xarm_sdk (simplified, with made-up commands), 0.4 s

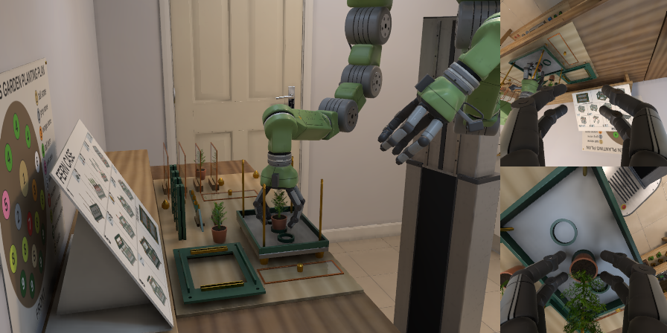R 522 -2 72, -1 -1 -100, -70 71 0, 51, tips 19 -33 147, 18 33 146, -18 34 146, -18 -33 146. L 500 353 336, 50 -41 -76, 64 77 0, 52, tips 18 34 147, 18 -33 146, -18 -33 146, -18 34 146. Base. Camera 1162 1003 550, -46 -84 -27, -87 48 -1
right.set_servo_cartesian([522.2, -2.4, 72.2, 179.8, -0.7, -135.6])
right.set_gripper_position(341)
right.move_thumb(19.0, -33.5, 146.7)
right.move_index(18.4, 33.0, 146.3)
right.move_middle(-18.4, 33.8, 146.2)
right.move_ring(-18.4, -33.4, 146.2)
left.set_servo_cartesian([499.6, 353.0, 335.7, 179.7, 40.1, 139.9])
left.set_gripper_position(348)
left.move_thumb(18.4, 34.3, 146.7)
left.move_index(18.4, -33.3, 146.3)
left.move_middle(-18.4, -33.4, 146.3)
left.move_ring(-18.4, 33.6, 146.3)
base.move(0.0, 0.0, 0.0)

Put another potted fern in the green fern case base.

right.set_servo_cartesian([522.5, -2.9, 141.3, 179.8, -0.6, -135.6])
right.move_thumb(19.0, -33.6, 146.7)
right.move_index(18.4, 33.2, 146.3)
right.move_middle(-18.4, 33.9, 146.1)
right.move_ring(-18.4, -33.9, 146.1)
left.set_servo_cartesian([499.6, 353.0, 335.6, 179.6, 40.2, 139.8])
left.set_gripper_position(350)
left.move_thumb(18.4, 33.8, 146.0)
left.move_index(18.4, -33.7, 146.4)
left.move_middle(-18.4, -33.7, 146.4)
left.move_ring(-18.4, 33.9, 146.4)
base.move(0.1, 0.1, 0.0)
